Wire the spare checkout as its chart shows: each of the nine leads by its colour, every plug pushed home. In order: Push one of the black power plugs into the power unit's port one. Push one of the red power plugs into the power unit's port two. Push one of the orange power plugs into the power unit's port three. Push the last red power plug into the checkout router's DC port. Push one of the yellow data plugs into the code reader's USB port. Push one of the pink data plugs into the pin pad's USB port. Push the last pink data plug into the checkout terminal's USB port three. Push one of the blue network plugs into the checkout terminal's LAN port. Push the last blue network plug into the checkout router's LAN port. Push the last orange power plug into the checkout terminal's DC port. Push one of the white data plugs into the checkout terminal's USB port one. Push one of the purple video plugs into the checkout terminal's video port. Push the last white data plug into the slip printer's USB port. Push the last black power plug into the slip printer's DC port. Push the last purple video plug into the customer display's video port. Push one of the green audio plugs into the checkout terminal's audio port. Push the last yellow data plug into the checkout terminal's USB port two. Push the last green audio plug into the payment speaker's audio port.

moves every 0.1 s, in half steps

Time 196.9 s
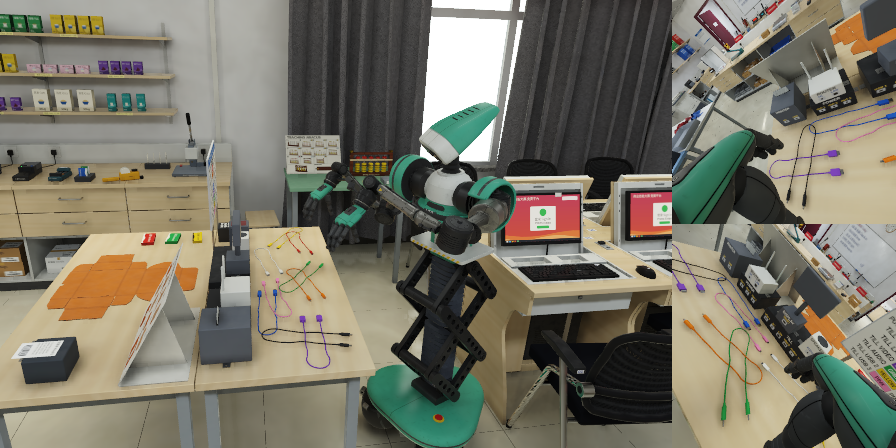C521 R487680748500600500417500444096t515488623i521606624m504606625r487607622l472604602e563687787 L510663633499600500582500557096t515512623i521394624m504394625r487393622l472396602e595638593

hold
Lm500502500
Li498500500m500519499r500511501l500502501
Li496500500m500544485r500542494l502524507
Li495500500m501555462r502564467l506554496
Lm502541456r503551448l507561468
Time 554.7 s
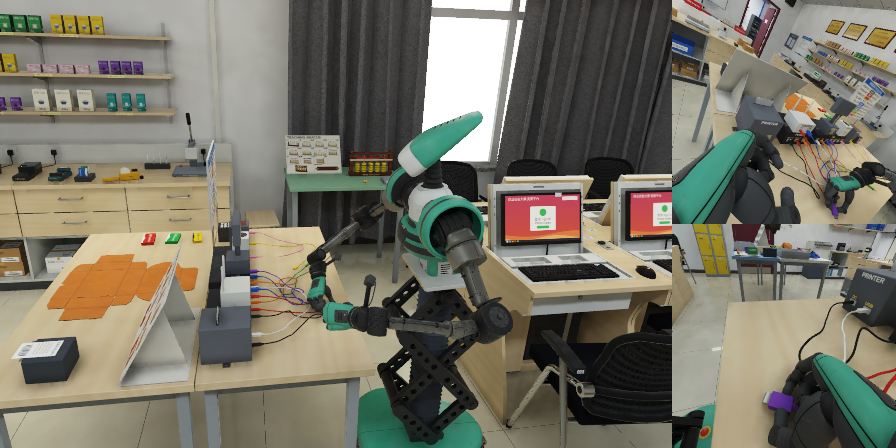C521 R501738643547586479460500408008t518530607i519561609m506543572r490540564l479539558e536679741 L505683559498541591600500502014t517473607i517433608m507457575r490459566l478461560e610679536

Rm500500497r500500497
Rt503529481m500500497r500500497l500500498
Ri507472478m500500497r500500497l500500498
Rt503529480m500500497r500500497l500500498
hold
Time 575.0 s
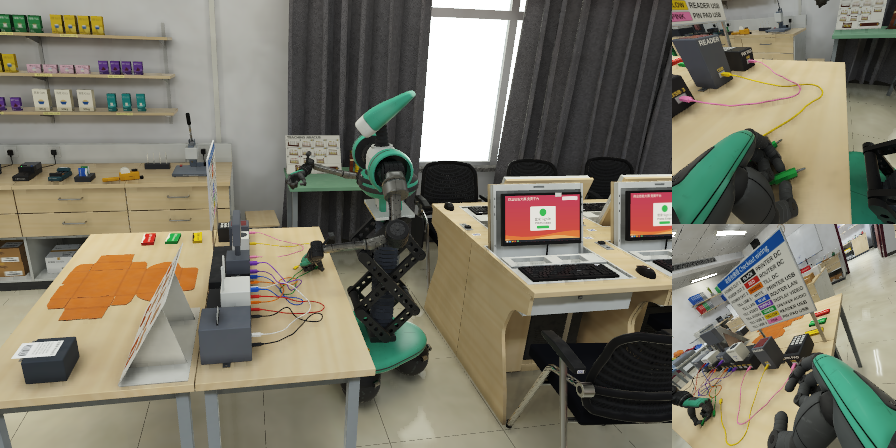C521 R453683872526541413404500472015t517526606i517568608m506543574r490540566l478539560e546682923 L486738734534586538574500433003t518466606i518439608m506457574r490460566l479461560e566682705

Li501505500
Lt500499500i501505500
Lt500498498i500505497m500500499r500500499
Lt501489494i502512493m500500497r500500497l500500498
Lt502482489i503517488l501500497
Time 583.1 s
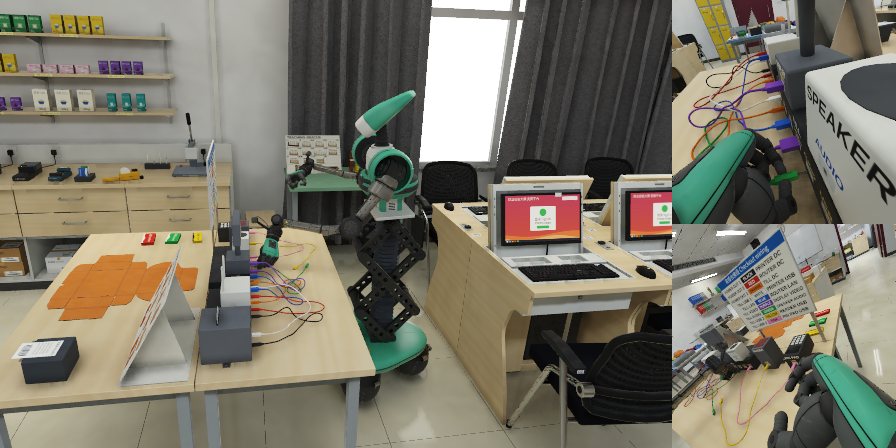C521 R453683872526541413404500472015t517526606i517568608m506543574r490540566l478539560e546682923 L422733720456589488474500597000t518465606i519444608m506455563r490457555l478458551e522691742

L488498499e488490494
L490498498
hold
hold
L497498499t501491496i502510494
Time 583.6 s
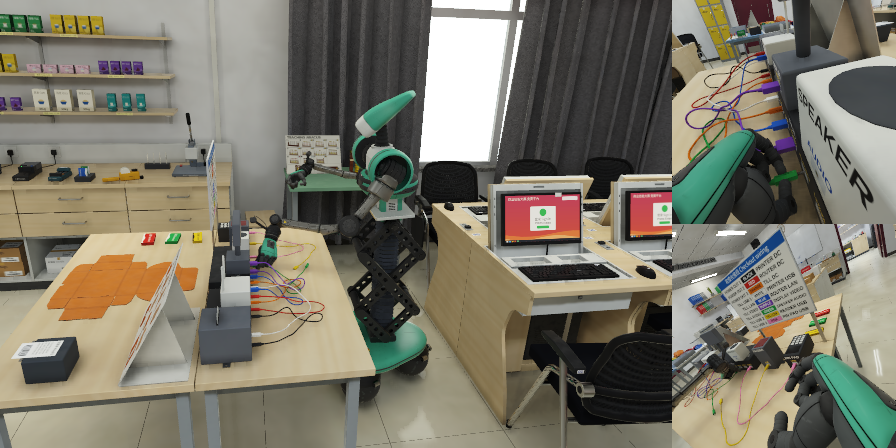C521 R453683872526541413404500472015t517526606i517568608m506543574r490540566l478539560e546682923 L421732719456589488474500597000t518465606i519444608m506455563r490457555l478458551e520690741

Lt501489495i503512493
Lt502484492i504516490r500500501
L495500498500498500500t503477486i505522483
L490500498500496500500t504474482i506524479
L486500498500494500500t504474481
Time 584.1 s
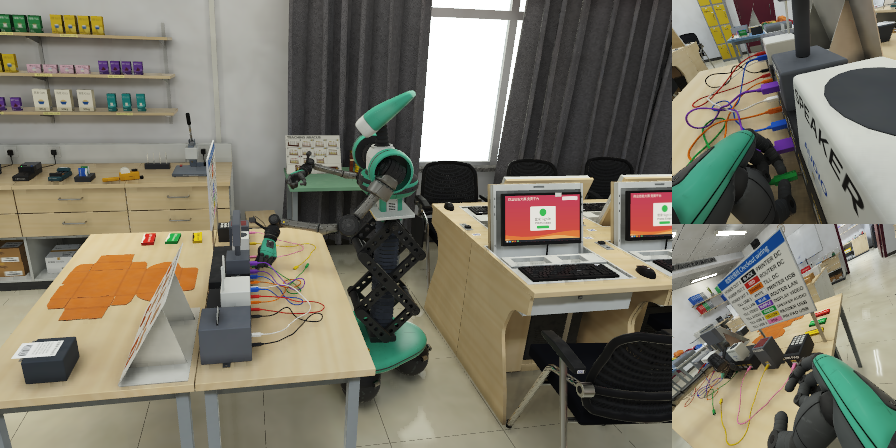C521 R453683872526541413404500472015t517526606i517568608m506543574r490540566l478539560e546682923 L420732719456589488472500596000t517464606i519444608m506455563r490457556l478458551e519689741

L486500498500492500500t505473481i507526478
L486498498500492500500r499500499
L485496496500494500500i507526477
L482498495500494500500
L479498494500494500500
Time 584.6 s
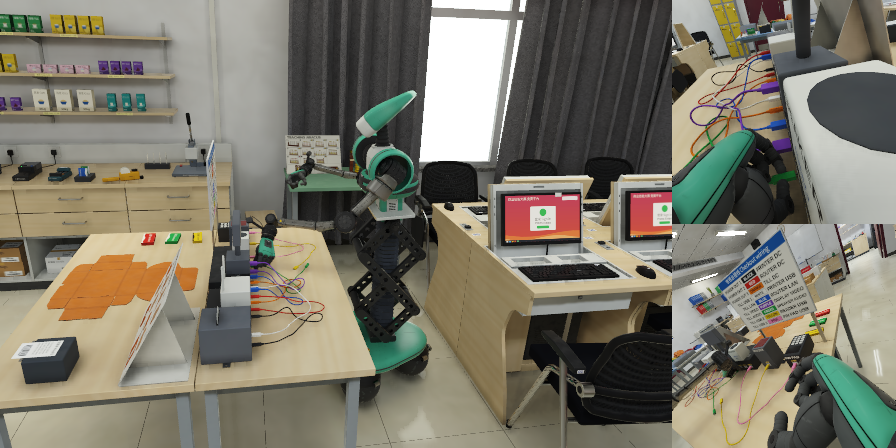C521 R453683872526541413404500472015t517526606i517568608m506543574r490540566l478539560e546682923 L418732719457589485466500594000t515464606i518443608m506455563r489457556l478458551e515686744

L479498493498494501500
L481498494
L482498495
hold
hold
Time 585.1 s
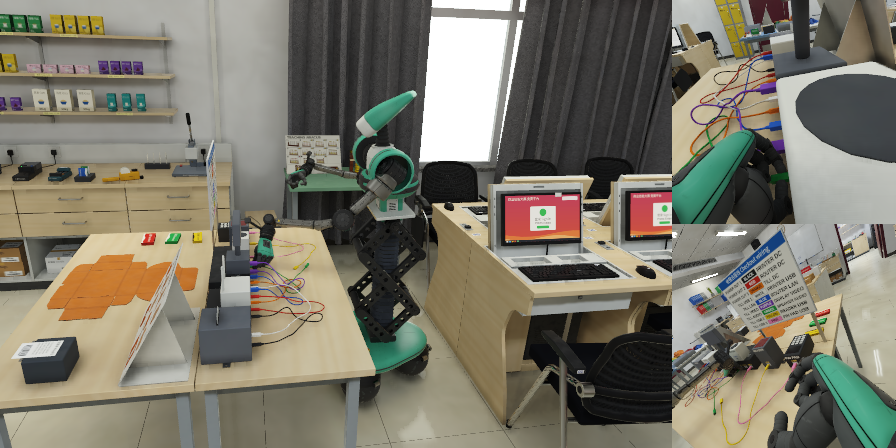C521 R453683872526541413404500472015t517526606i517568608m506543574r490540566l478539560e546682923 L417733719458589483464500593000t514463605i518443608m506455563r489457556l478458551e513684745

R493510495504506500500t501502500i501497500 L489498496t506479487i505521485
R492520488510512502500t501505499i501495498m500500499r500500499l501500499 L494496496t502492496i501508496
R490534480517522503500t500502500i500498500m500501500r501500500l501500500 L495496498t500501500i500499500
R487548473527532505500t500505498i500495498m500500499r500500499l500501499 L496494500t500501500
R486562467535542503500t500499501i500501501m500500501r500500501l500500501 L498492501t501502500i500498500
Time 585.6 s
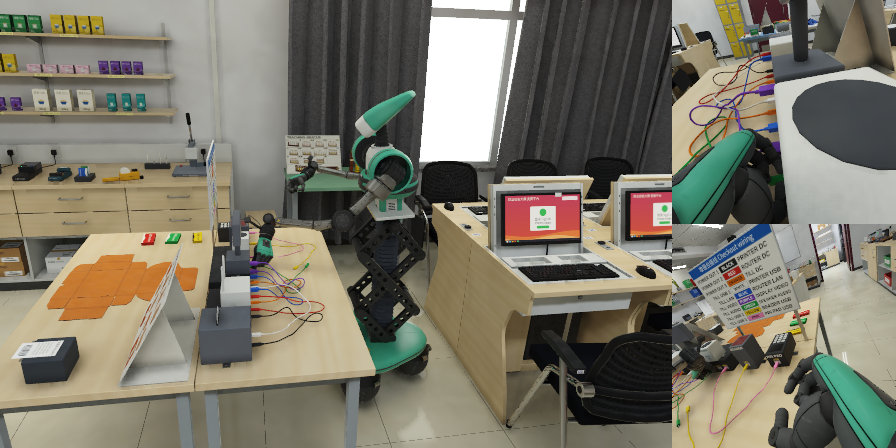C521 R450692868509555417401501490008t517531605i518564607m506543574r490540566l479539559e551682923 L416732719457589484465500594001t513464605i518442609m506455563r489457556l478458551e513685745

R486570462538548501500t500498501 L503488501t501503500i500498500
R488568461538548500500l500500501 L510480502t500504500i499496499
R488562461537544498500 L514472502t501502500i499496499m500501502r500501501l500501501
R487558464534542497500 L517462503500504500500t502501501m500501505r500501502
R486556467533542495500 L526442503499510503500t503501501i500499500m500502507r500502506l501502505
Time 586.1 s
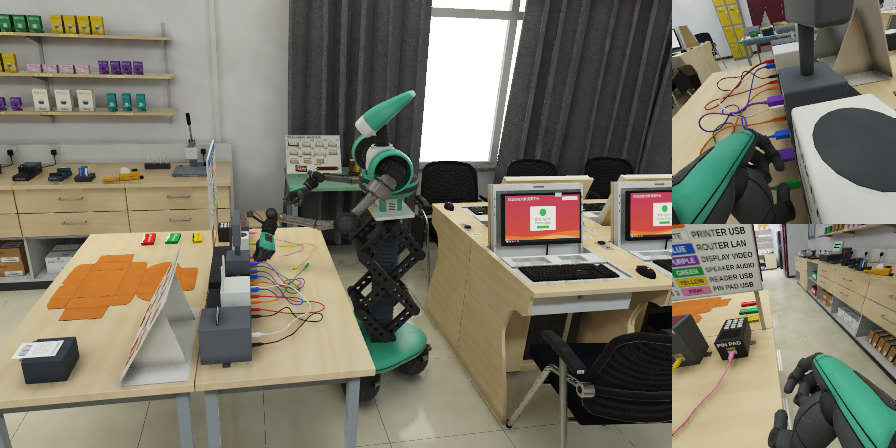C521 R445710860482578440404501530012t517528607i518566608m506543575r490540567l478539560e554684920 L419724719457589484467500594006t515468606i518437608m506456566r490458557l478459552e516687743

R488548470528536493500 L538422504498518505500t503501501m500501507r500501504l501501503
R491532478520526495500 L549404505499524507500i500501500m500500506r501503504l501501506e558524450
R496518487513516496500 L555394509498530510500m500500502r501502503e563518443
R497508495507508497500 L561390511499536512500m500500502r500501503l500501504e565512442
L562396508500540513500m500500502r500500502l500500502e568508443
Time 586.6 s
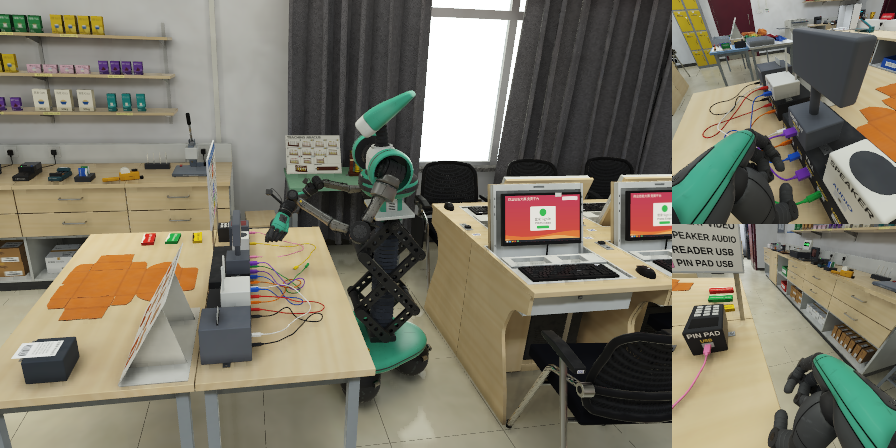C521 R443717857477586454411500545012t517528607i518566608m506543575r490540567l478539560e550694908 L431701721447585494488500599007t517469607i518437608m506457572r490461563l479461559e530692731

L559412507501544515500r500500502e577504443
L558432505502550517500r500499502
L558456505502558519500
R502500499 L556476506506562522500
L554490507510566522500
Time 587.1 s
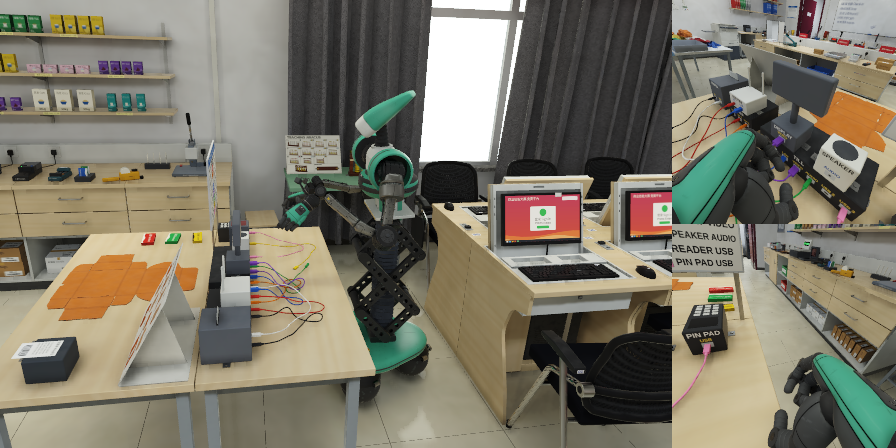C521 R443717857477586454411500545012t517528607i518566608m506543575r490540567l478539560e550694908 L447685724438574527539500592006t517469607i518438608m506457574r490460566l478461560e556692716

L554498507512568521500
L554500505514570520500
L554500505518568518500e596462482
L553500503521568516500e562478499
L550500502523568515500e530490503
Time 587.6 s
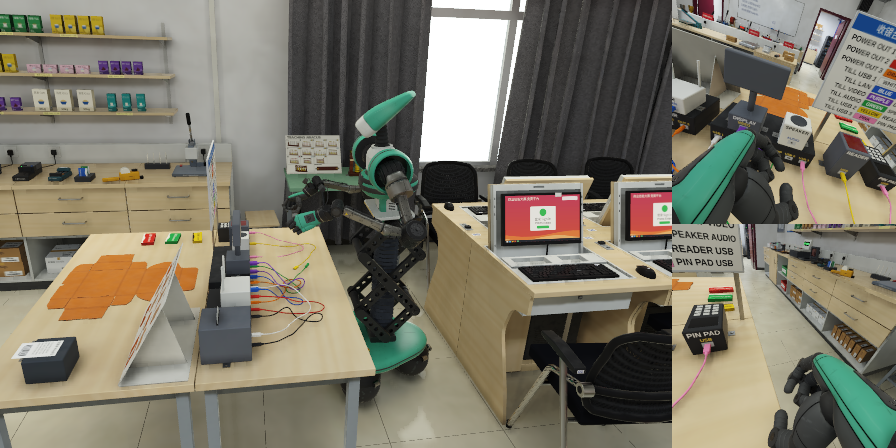C521 R443717857477586454411500546012t517528607i518566608m506543575r490540567l478539560e550695908 L462684727458559569585499552006t517469607i518438608m506457574r490460566l478461560e583685711

L549498501524566513500e504496498
L547498501524562508500
L543498501521556507500
L534500501518546505500
L523500502512532503500
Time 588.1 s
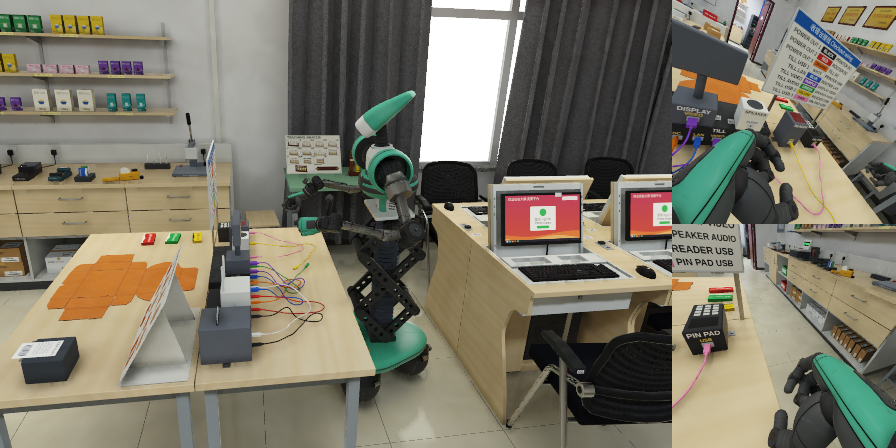C521 R443717857477586454411500546012t517528607i518566608m506543575r490540567l478539560e550694908 L474684729493543590600500507006t517469607i518438608m506457574r490460566l478461560e580685710

L513500500509520500500
hold
hold
hold
B500501500
B500504500
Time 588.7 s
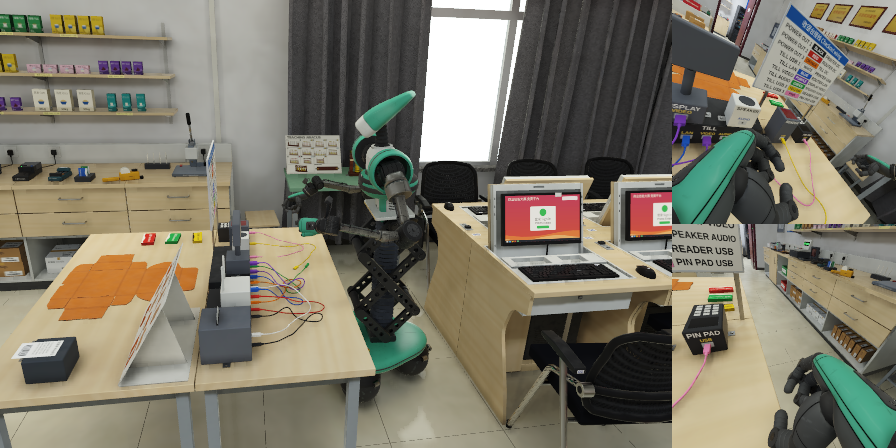C521 R443717857477586454411500546012t517528607i518566608m506543575r490540567l478539560e550694908 L475683729499540591600500501006t517469607i518438608m506457574r490460566l478461560e578685709

B500510500
L501500497 B500517500
B500523500
B500529500
B500535500
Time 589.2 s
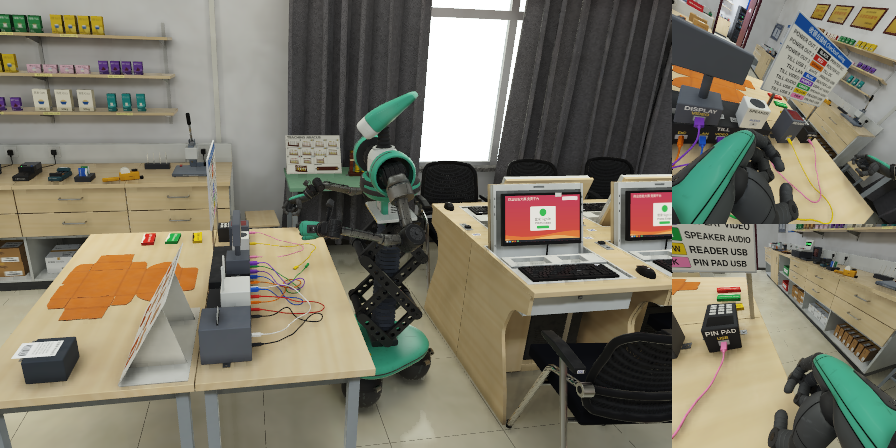C521 R445717847477586454411500546012t517528607i518566608m506543575r490540567l478539560e551694899 L477683719499541591600500501006t517469607i518438608m506457574r490460566l478461560e579685700

B500540500
B500544500
B500549500
B500553500
B500556500
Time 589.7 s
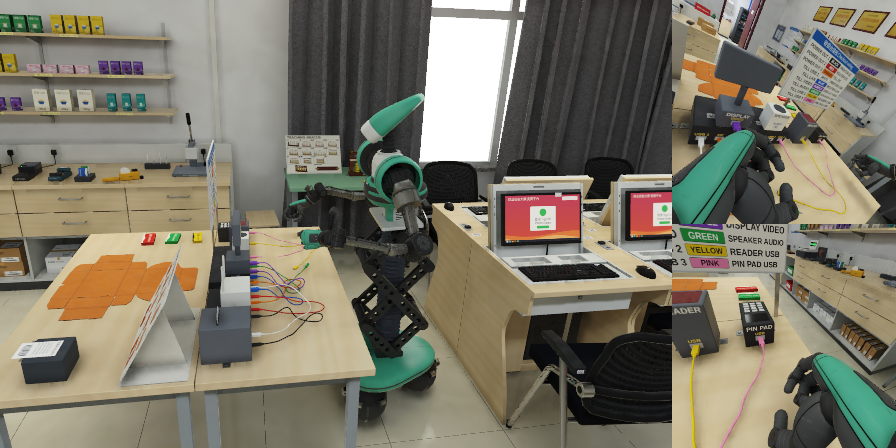C521 R449717821477586454411500546012t517528607i518566608m506543575r490540567l478539560e555694875 L481683693499540591600500501006t517469607i518438608m506457574r490460566l478461560e583685676

B500558500
B500560500
B500561500
B500562500
B500562500
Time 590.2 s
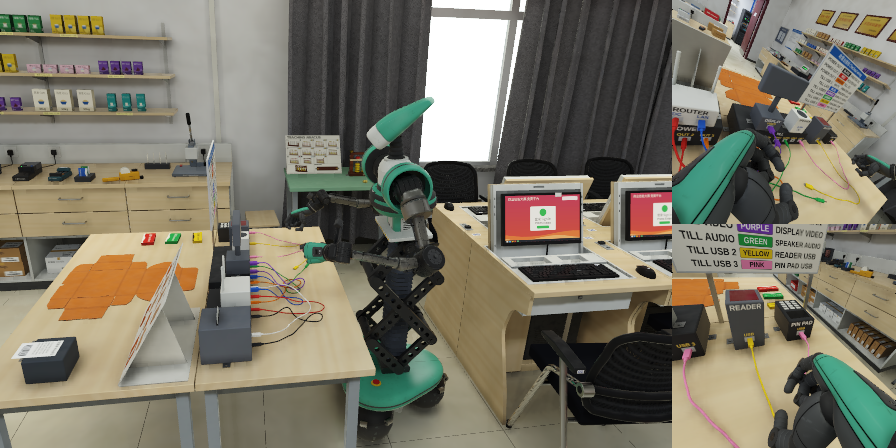C521 R453717790477586454411500546012t517528607i518566608m506543575r490540567l478539560e560694844 L485684662499540591600500501006t517469607i518438608m506457574r490460566l478461560e588685645

B500561500
B500559500
B500557500
B500554500
B500550500
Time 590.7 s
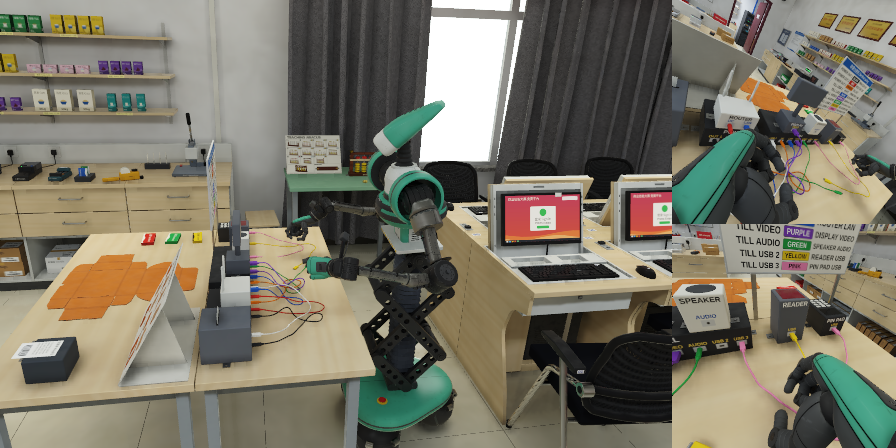C521 R458717760477586455411500546012t517528607i518566608m506543575r490540567l478539560e564694814 L490684632499540592600500501006t517469607i518438608m506457574r490460566l478461560e592685615

B500546500
B500542500
B500537500
B500532500
B500526500
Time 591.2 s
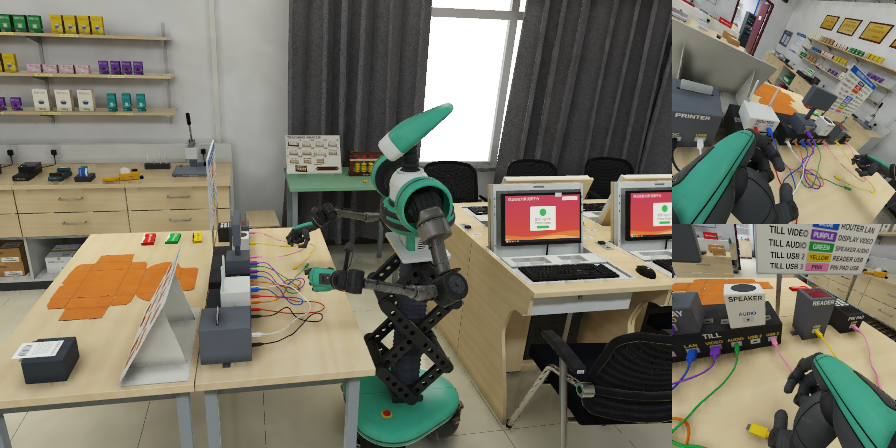C521 R461717742477586455411500546012t517528607i518566608m506543575r490540567l478539560e567694794 L493684614499540592600500501006t517469607i518438608m506457574r490460566l478461560e595685595

B500520500
B500513500
B500507500
hold
hold
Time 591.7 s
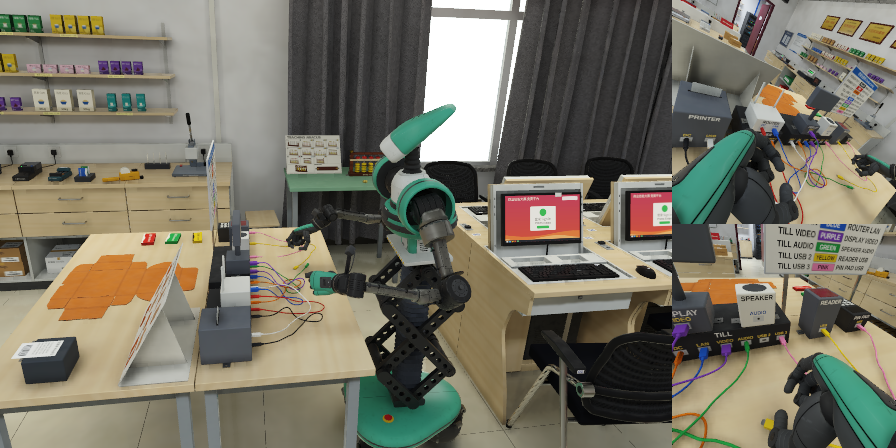C521 R462717736477586455411500546012t517528607i518566608m506543575r490540567l478539560e568694788 L494684608499540591600500501006t517469607i518438608m506457574r490460566l478461560e596685589

hold
hold
hold
R500510496500498500500
R501522493
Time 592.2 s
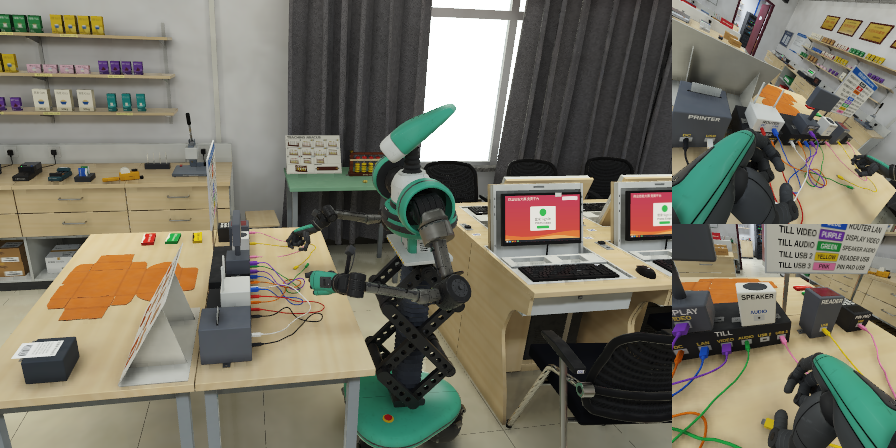C521 R462718735477586454411500545012t517528607i518566608m506543575r490540567l478539560e568695788 L494684608499540591600500501006t517469607i518438608m506457574r490460566l478461560e596685589

R502540490500496500500
R501550488
R502556490500496500500
R503554492
R500542496
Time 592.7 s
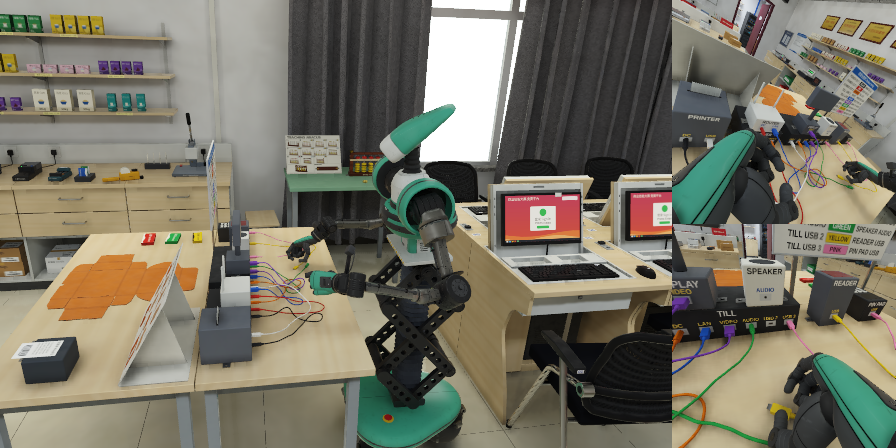C521 R462731733479586454409500542012t517528607i518566608m506543575r490540567l478539560e570696785 L493684608499540591600500501006t517469607i518438608m506457574r490460566l478461560e596685589

R499526498
R500512500
hold
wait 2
R500502500
R500506500
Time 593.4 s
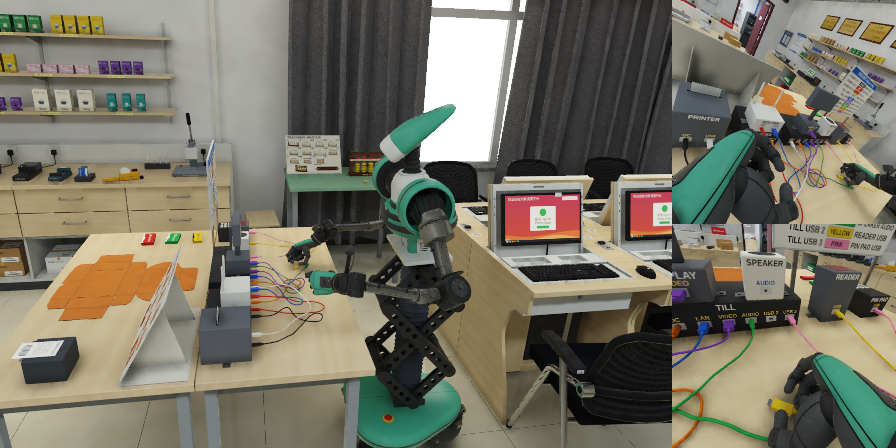C521 R462734733479586454409500542012t517528607i518566608m506543575r490540567l478539560e571697784 L493684608499540591600500501006t517469607i518438608m506457574r490460566l478461560e596685589

R503510501
R503512501
R500512500
R500510500
R500506500
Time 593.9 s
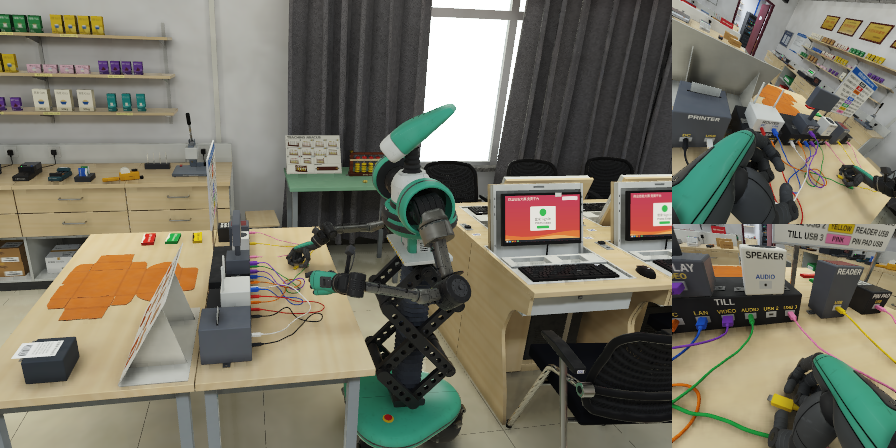C521 R462737733479586454409500542012t517528607i518566608m506543575r490540567l478539560e572697783 L493684608499540591600500501006t517469607i518438608m506457574r490460566l478461560e596685589

R500506500
R500506500
R500506500
R500506500
R500508500
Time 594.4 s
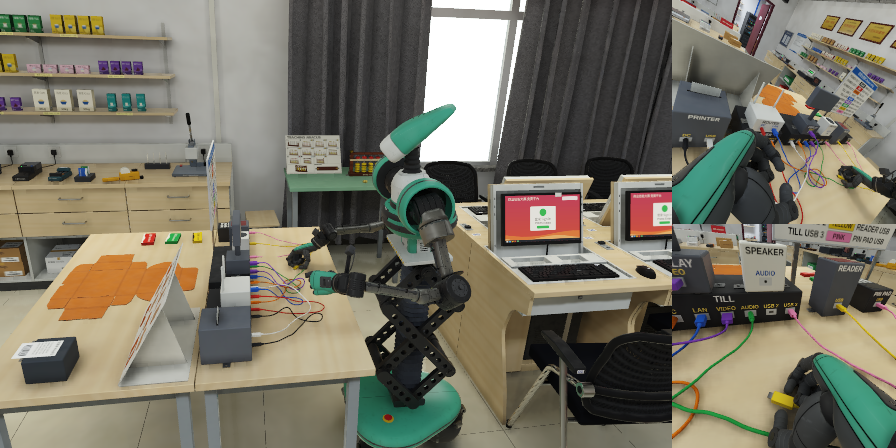C521 R462739733479586454409500542012t517528607i518566608m506543575r490540567l478539560e572697783 L494684608499540591600500501006t517469607i518438608m506457574r490460566l478461560e596685589

R500500500
hold
hold
hold
hold
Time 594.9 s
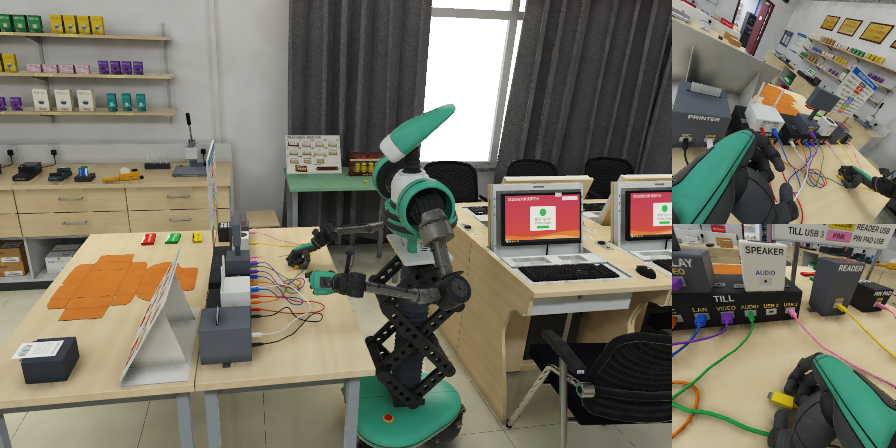C521 R462739733479586454409500542012t517528606i518566608m506543575r490540567l478539560e572697783 L493684608499540591600500501006t517469607i518438608m506457574r490460566l478461560e596685589

hold
hold
Rt500503500i500497500
Rt500505500i500495500
Ri500495500
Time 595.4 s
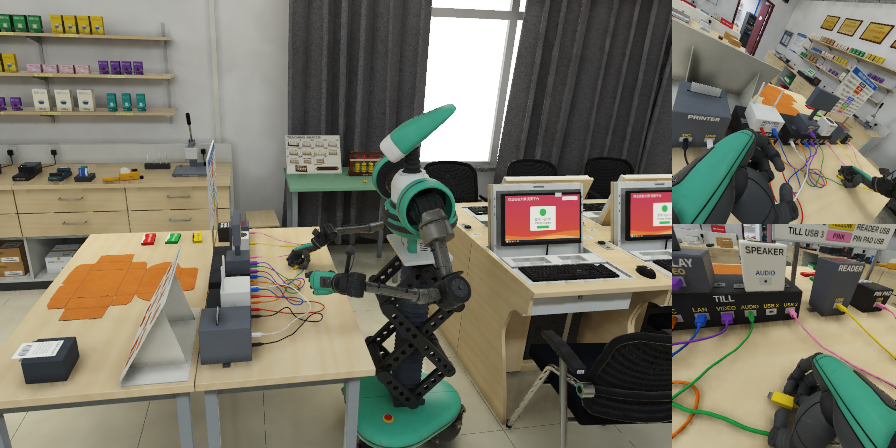C521 R462738733479586454409500542009t518530607i518563608m506543575r490540567l478539560e572697783 L494684608499540591600500501006t517469607i518438608m506457574r490460566l478461560e596685589

Ri501495500
Rt500502500i501495500
Rt500502500i501495500
Rt500503498i501495498m500500499r500500499l500500499
Rt501516491i503485490m500500497r500500497l501500497
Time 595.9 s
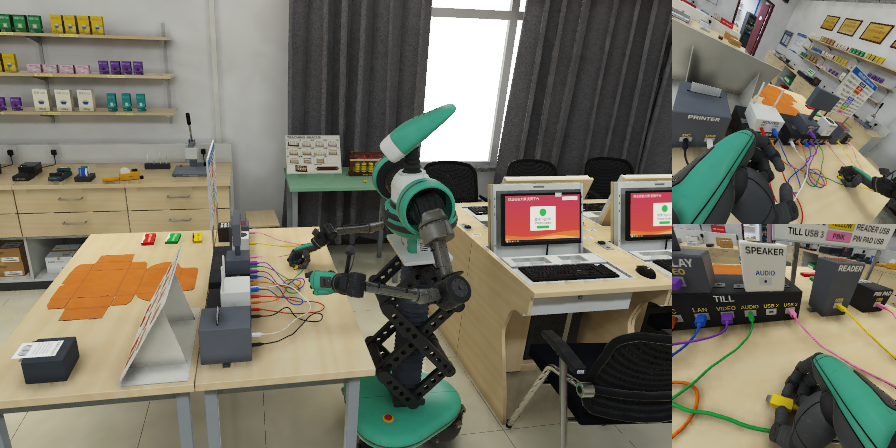C521 R462738733479586454409500542003t518532607i519558609m506543575r490540566l478539560e572697783 L493684608499540591600500501006t517469607i518438608m506457574r490460566l478461560e596685589

Rt503526483i505477481
Rt504528481i506474479m500500497r500500497l501501497
Rm500500497r500500497l501500497
Rm500500497r500500497
Rt503528479m500500497r500500497l500500498
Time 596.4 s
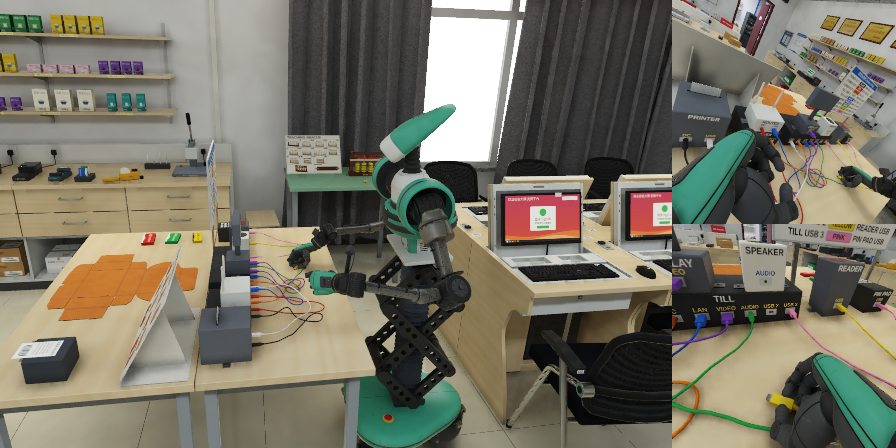C521 R462738733479586454409500542002t518534607i518558609m507543570r490540562l479539555e572697783 L494684608499540591600500501006t517469607i518438608m506457574r490460566l478461560e596685589

Ri506473478m500500497r500500497l500500498
hold
Rm500500497r500501497l500501498
R498500501
R498496501t503528479i506472477m500500497
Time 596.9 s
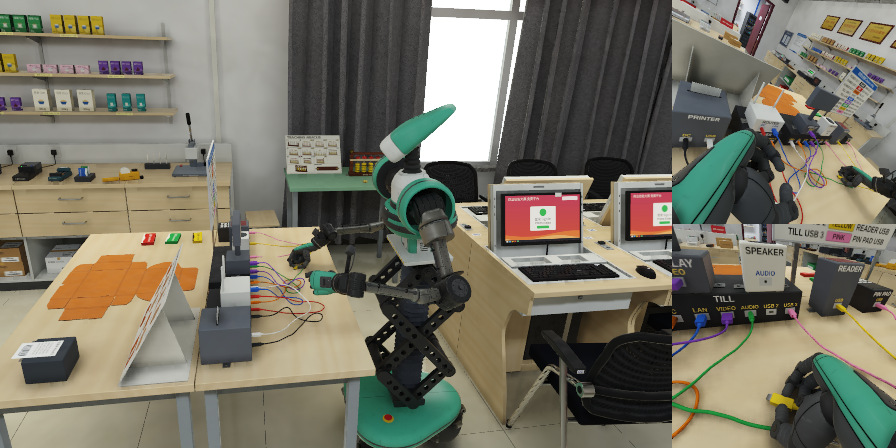C521 R462738733478586454409500542002t519534607i519558609m507543566r490540558l479540553e572697783 L494684608499540591600500501006t517469607i518438608m506457574r490460566l478461560e596685589

R498488501
R497478499498502501500m500501498r499501499l500501499
R495470498498506501500
R487464500500516500500
R476460501501526502500m500501500r500502499
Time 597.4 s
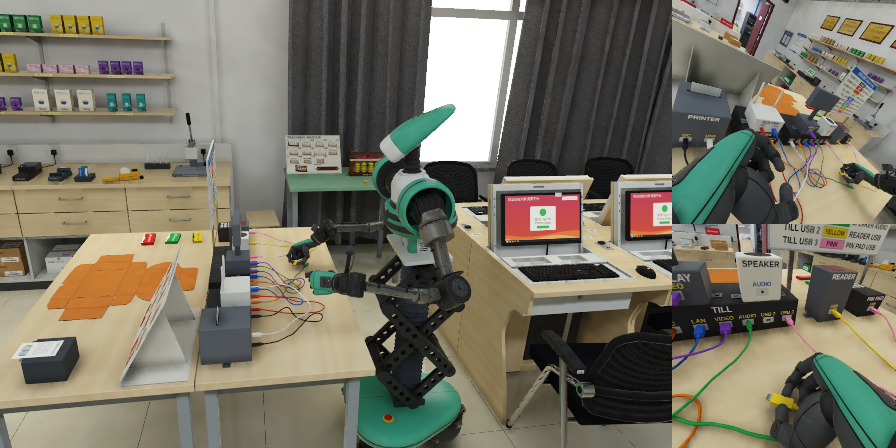C521 R461733733476586455412500547002t518535607i519559609m507544563r490542556l478541551e571698781 L494683608499540591600500501006t517469607i518438608m506457574r490460566l478461560e596685589

R463462502500538500500
R453466500500548500500
R449472500500554500500e452528410
R446482499500558500500e436516427
R443492501500560500500e416502456
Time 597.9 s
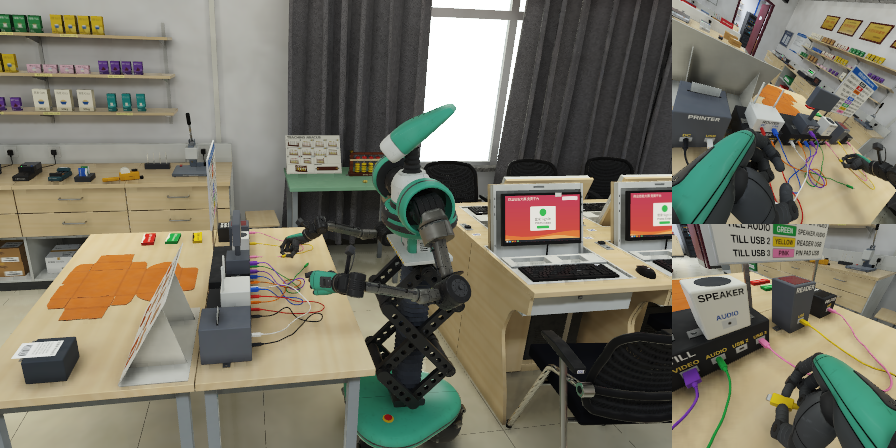C521 R450725734461585466435501576003t518535607i519559609m507545563r490543556l478542551e561705762 L493684608499540591600500501006t517469607i518438608m506457574r490460566l478461560e596685589

R443502501500558500500e406490475
R443510501500552500500e405484482
R443514501499544498500e409478482
R444520498499534498500e418474486
R446522495500522500500e432474484
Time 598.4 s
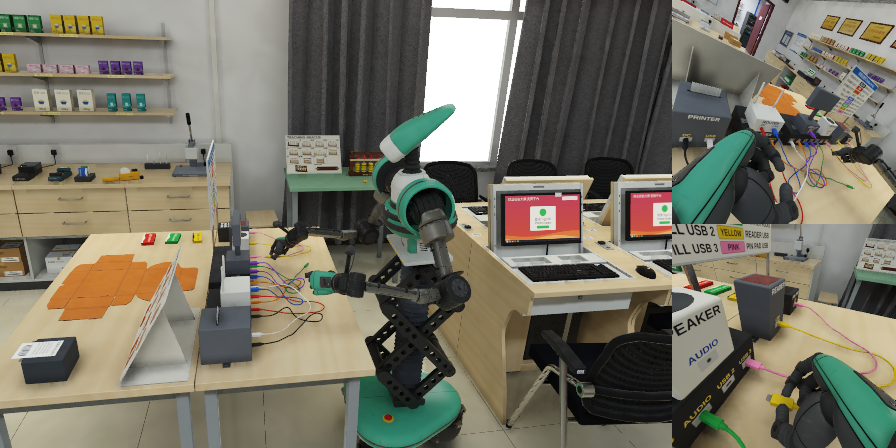C521 R433728735450585487478502598002t518535607i519559609m507545563r490543556l478541551e537700757 L493684608499540591600500501006t517469607i518438608m506457574r490460566l478461560e596685589

R453522494500512500500e451480481
R461518492e463482489
R473514495e473484500
R484508499e483488506
R493504499e491494504
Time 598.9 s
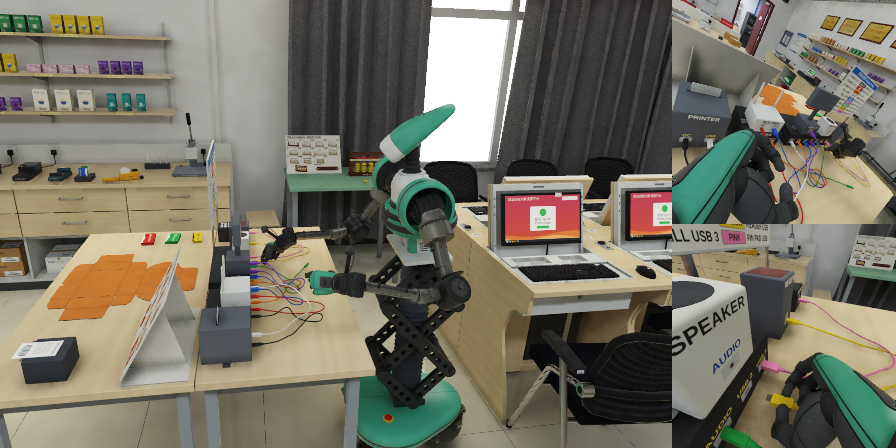C521 R424732734449585490484502599002t518535607i519559609m507545563r490543556l478542551e528696755 L493684608499540591600500501006t517469607i518438608m506457574r490460566l478461560e596685589

hold
hold
hold
R490500498500502500500
R480498496499504503500
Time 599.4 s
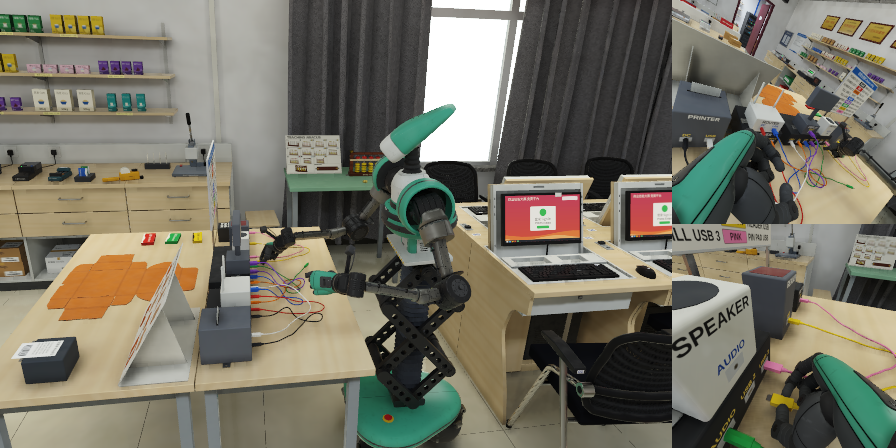C521 R422733734449585490484502599002t518535607i519559609m507545563r490543556l478542551e526695755 L494683608499540591600500501006t517469607i518438608m506457574r490460566l478461560e596685589

R474496493499504503500
R477496493499504503500e476484492
R485498496
hold
hold
hold
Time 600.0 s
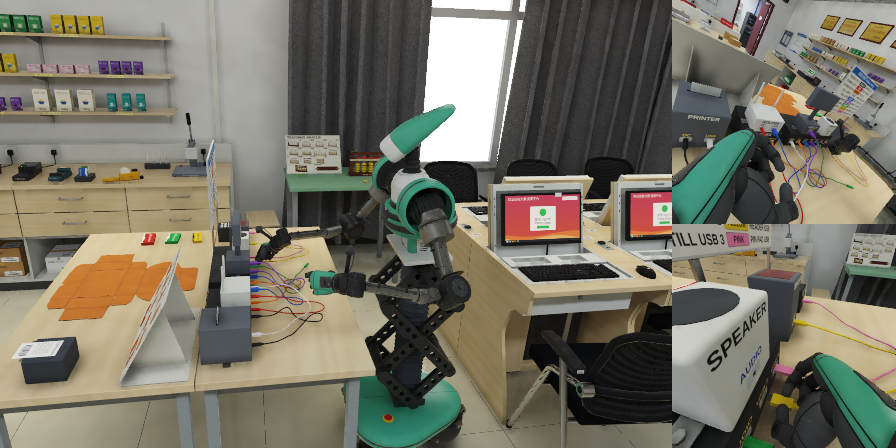C521 R418732733447584491486502599002t518535607i519559609m507545563r490543556l478542551e522693753 L493684608499540591600500501006t517469607i518438608m506457574r490460566l478461560e596685589

R495500498
R490500498e485490501
R488500497500504500500e479484499
R488498499500508500500e479484493
R488496497500512500500e478484482
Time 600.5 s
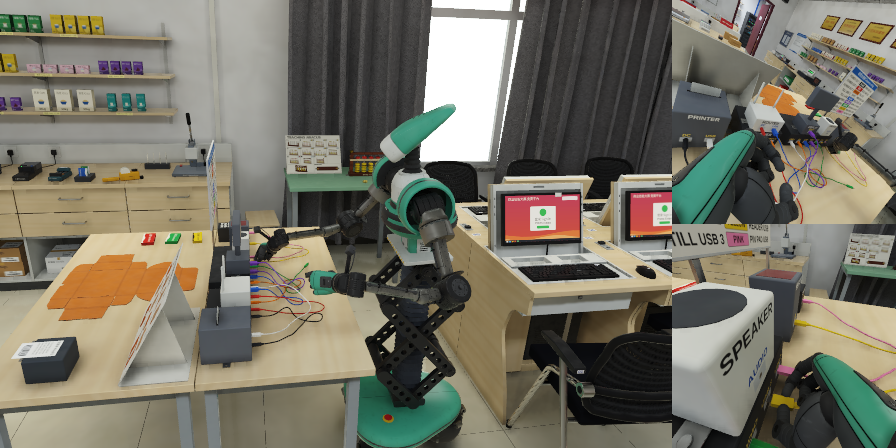C521 R417732733447585492488502599002t517535607i519559609m507545563r490543556l478542551e519690752 L494683608499540591600500501006t517469607i518438608m506457574r490460566l478461560e596685589

R485498496500514500500
R482498495500514500500
R480496496500512500500
R479498499500508500500
R479498499t510526481i507470475
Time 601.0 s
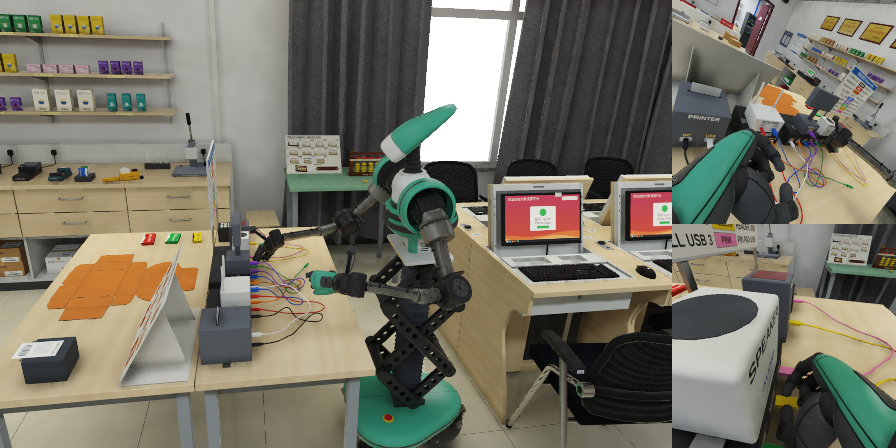C521 R415732732447585499500502600001t512536605i518560610m507545563r490543556l478542551e515687747 L494683608499540591600500501006t517469607i518438608m506457574r490460566l478461560e596685589

R482498500498502501500
R485500501
hold
hold
R491500504t509521488i505476483 L496508497493504499500t501502500i500497500
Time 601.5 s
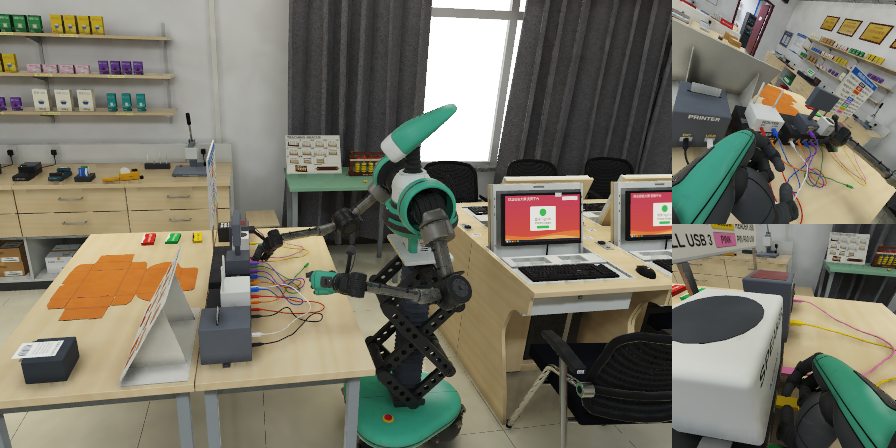C521 R414732732447585499501502600002t512536605i518560610m507545563r490543556l478541551e514686746 L494683608499540591600500501006t517469607i518438608m506457574r490460566l478461560e596685589

R496500506500500500500t503508497i501490496 L497516493487508500500
R496498506t500499500i500501500 L496528487476516501500t500502500
R498498505i500502500 L496538482465522501500
R500494504t500498500i500503500 L497550475453530505500
R503488505t501498500i500503500 L498558472446534508500
